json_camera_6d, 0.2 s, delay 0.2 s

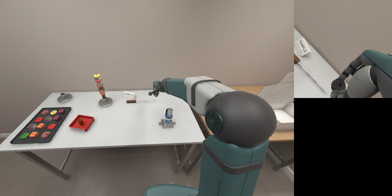R 60 -35 771, -5 57 82, -18 -81 56, 13, tips 15 27 124, 16 65 125, 7 45 62. Base. Camera 1474, 0 -76 -65
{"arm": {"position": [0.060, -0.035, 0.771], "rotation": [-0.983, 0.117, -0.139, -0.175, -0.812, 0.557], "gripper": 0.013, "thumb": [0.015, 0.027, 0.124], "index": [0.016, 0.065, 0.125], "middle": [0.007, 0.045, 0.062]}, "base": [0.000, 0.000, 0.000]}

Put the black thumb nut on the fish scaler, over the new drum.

{"arm": {"position": [0.115, -0.003, 0.707], "rotation": [-0.994, 0.072, -0.083, -0.109, -0.727, 0.678], "gripper": 0.000, "thumb": [0.016, 0.037, 0.122], "index": [0.017, 0.055, 0.122], "middle": [0.007, 0.045, 0.062]}, "base": [0.000, 0.000, 0.000]}
